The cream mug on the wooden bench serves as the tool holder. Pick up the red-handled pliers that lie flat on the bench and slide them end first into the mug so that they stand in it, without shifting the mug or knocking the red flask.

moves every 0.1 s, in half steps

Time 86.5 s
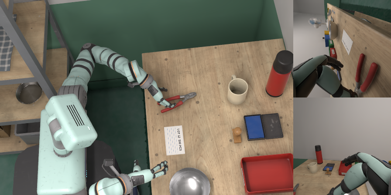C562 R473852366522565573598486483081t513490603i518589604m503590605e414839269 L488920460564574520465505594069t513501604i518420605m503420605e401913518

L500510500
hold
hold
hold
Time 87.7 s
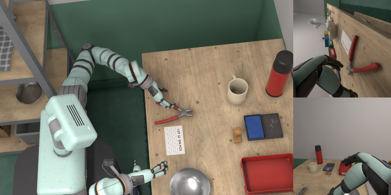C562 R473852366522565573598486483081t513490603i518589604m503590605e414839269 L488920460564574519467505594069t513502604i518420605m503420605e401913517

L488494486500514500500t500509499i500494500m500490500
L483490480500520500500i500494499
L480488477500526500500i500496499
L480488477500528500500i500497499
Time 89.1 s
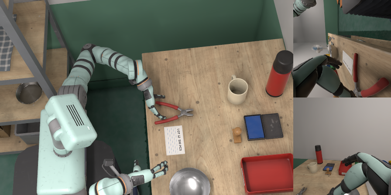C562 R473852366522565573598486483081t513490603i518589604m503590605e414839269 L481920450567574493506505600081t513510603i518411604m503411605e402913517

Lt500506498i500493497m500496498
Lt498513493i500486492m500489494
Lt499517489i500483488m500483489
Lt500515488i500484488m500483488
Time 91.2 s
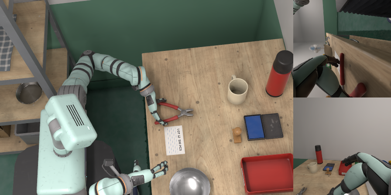C562 R473852366522565573598486483081t513490603i518589604m503590605e414839269 L482932450567574493505505600081t513518599i518406601m503406603e399921514

Li500505503m500505503
Li500505503m500505502
Lt500498502i500504502m500506501
Lt500497502i500501500m500505500
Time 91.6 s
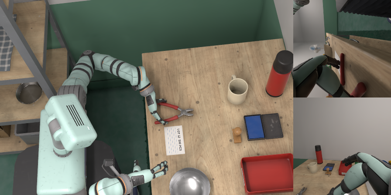C562 R473852366522565573598486483081t513490603i518589604m503590605e414839269 L482932450567574493506505600081t513515601i518409604m503412605e399921514

Lt500495503m500505500
Lt500498501m500505500
Lm500505500
Lm500505500
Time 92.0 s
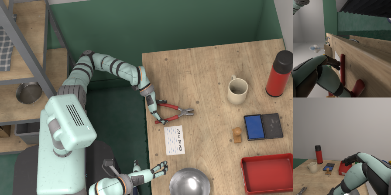C562 R473852366522565573598486483081t513490603i518589604m503590605e414839269 L482932450567574493505505600081t512513602i517411604m504418605e399921514

Lm500505500
Lm500505500
Lt500497501i501501501m499500500
Lt500483504i500511503m500504500
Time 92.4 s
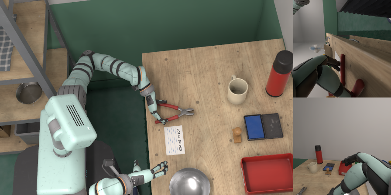C562 R473852366522565573598486483081t513490603i518589604m503590605e414839269 L482932450567574492506505600081t512513602i517412604m503422605e399921514

Lt501468504i500520504m500509499
Lt501459501i500528503m501514498
Li500523501m500510499
Lt502474495i500523496m500510498
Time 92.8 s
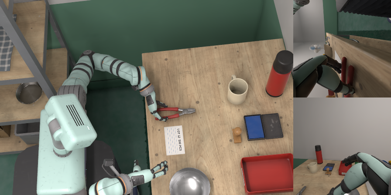C562 R473852366522565573598486483081t513490603i518589604m503590605e414839269 L482932450567574493505505600048t512489607i517427608m503431604e399921514

Lt502474495i500523496m500510499
hold
Lt502471494i500521496
Lt502470493
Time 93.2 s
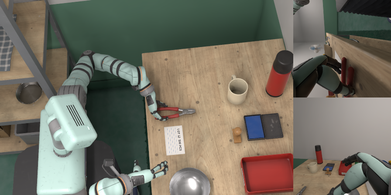C562 R473852366522565573598486483081t513490603i518589604m503590605e414839269 L482932450567574493505505600047t512491606i517429607m503433604e399921514

hold
hold
hold
hold
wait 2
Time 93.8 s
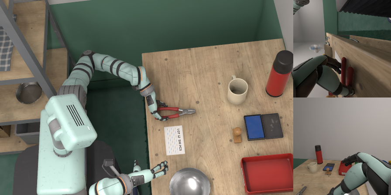C562 R473852366522565573598486483081t513490603i518589604m503590605e414839269 L482932450567574492505505600047t512490606i518429606m503433604e399921514

L498476499499498502500
L502452501496494505500
L506440500491486508500e525468514
L508436501486480510500t504468491i499523495m500512498e525468512
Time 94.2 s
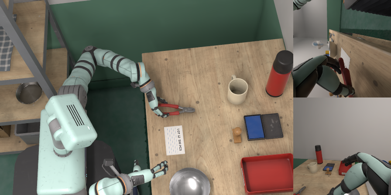C562 R473852366522565573598486483081t513490603i518589604m503590605e414839269 L483924450564576494499509600047t512490606i518429606m503433605e402916516

L513432500481476513500
L518432502481474513500
L522436503481472513500
L527440502481472513500
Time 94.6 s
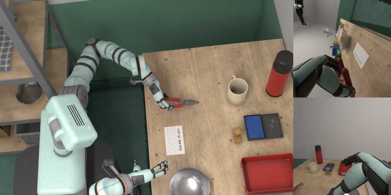C562 R473852366522565573598486483081t513490603i518589604m503590605e414839269 L487910450557582495478521595046t513491605i518430606m503434605e408905519

L530442503481474513500
L532444504481474513500e534464498
L537448503481472515500
L539448504481472515500
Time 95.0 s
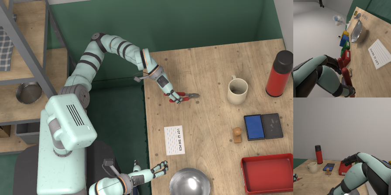C562 R473852366522565573598486483081t513490603i518589604m503590605e414839269 L495899451547588493455530584046t513491605i518430606m503434605e416896519

L540452506481474513500
L542454507482474511500
L546456506481472513500
L548458507483472514500
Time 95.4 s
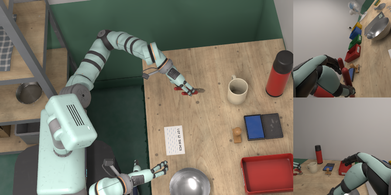C562 R473852366522565573598486483081t513490603i518589604m503590605e414839269 L506888453537592489433535565046t513491605i518430606m503434605e424888517

L549460505483472514500
L551462506481472513500
L551466506481474513500
L552468508481472513500
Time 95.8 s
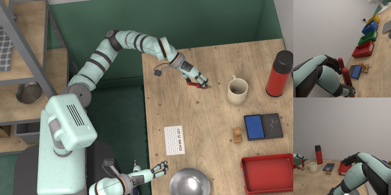C562 R473852366522565573598486483081t513490603i518589604m503590605e414839269 L518881454529594482417534545046t513491605i518430606m503434605e434884513

L554472509481472513500
L554474507483472514500
L554476507483472514500t501467492m501510498
L554480507482474511500
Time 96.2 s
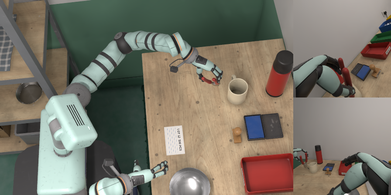C562 R473852366522565573598486483081t513490603i518589604m503590605e414839269 L531876456522594474406528521046t513491605i518430606m503434605e444880506

L554484507482474511500
L552486508483472514500
L552488508483472514500
L553490506483472514500
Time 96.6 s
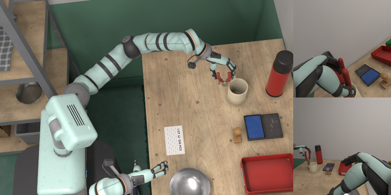C562 R473852366522565573598486483081t513490603i518589604m503590605e413839269 L543874458518592465402518497046t511491605i518430606m504434606e452876498

L551494506483472514500
L549496505483474514500
L542500505486476512500
L538502506487478508500
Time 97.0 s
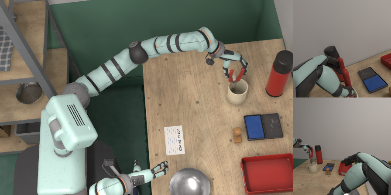C562 R473852366522565573598486483081t513490603i518589604m503590605e413839269 L553873459516589458403507479046t511491605i518430606m504434606e460871488

L538502506490484505500
L536504505494490505500t505468492
L521504500
L505502497
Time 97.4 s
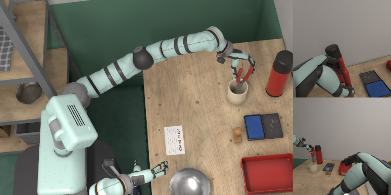C562 R473852366522565573598486483081t513490603i518589604m503590605e413839269 L561874460516587454405501470046t512491605i518430606m504434606e464868479

hold
hold
L496496501
hold
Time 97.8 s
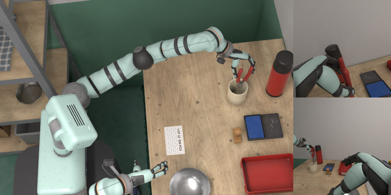C562 R473852366522565573598486483081t513490603i518589604m503590605e413839269 L561874460516587454405502470046t512491605i518430606m504434606e464868479

L496504501501500498500
L492516504506500494500
L489532507507500490500
L491546508507500492500
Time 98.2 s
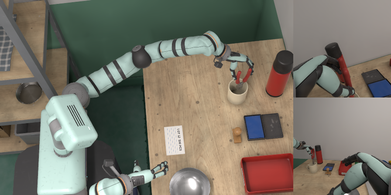C562 R473852366522565573598486483081t513490603i518589604m503590605e413839269 L560880461521588458405508470046t512491605i518430606m504434606e462873484

L493558508504500495500
L494564506t505467492i498523496
L494560505
L496548505
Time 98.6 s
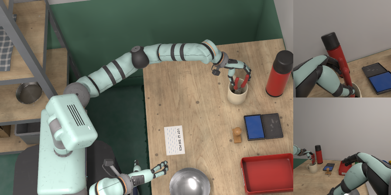C562 R473852366522565573598486483081t513490603i518589604m503590605e413839269 L560895462522588459405510470046t514491605i517430606m503434606e459882489

L496534505
L495524503
L496514501
L496510501
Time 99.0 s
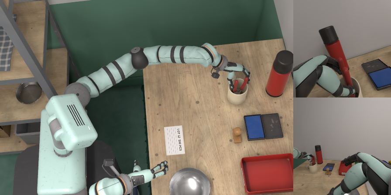C562 R473852366522565573598486483081t513490603i518589604m503590605e413839269 L560901463522588459405510470046t514491605i517430606m503434606e458886491

L497504501
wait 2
L496498499t501475495i499517497m501507498
Lt500491500i500506500m500502500
Lt500501500i500499500m500499500
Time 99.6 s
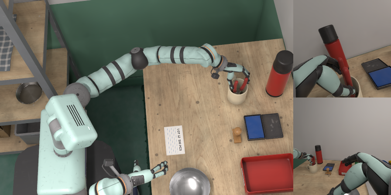C562 R473852366522565573598486483081t513490603i518589604m503590605e413839269 L560901463522588459405510470048t514492605i517429606m503434606e458887491

Lt500501500i500499500m500499500
Lt500501500i500498500m500497500
Lt500502500i500498500m500497500
Lt500506499i500495500m500493500
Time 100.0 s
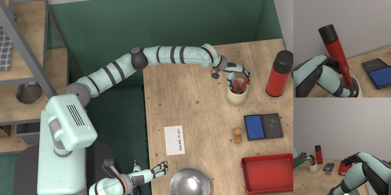C562 R473852366522565573598486483081t513490603i518589604m503590605e414839269 L560901463522588459405510470053t515494605i517426606m503431606e458887491

Lt499506499i500493500m500492500
Lt499503500i500495500m500494500
Lt499500500
L497492501t499502500i500496500m500495500
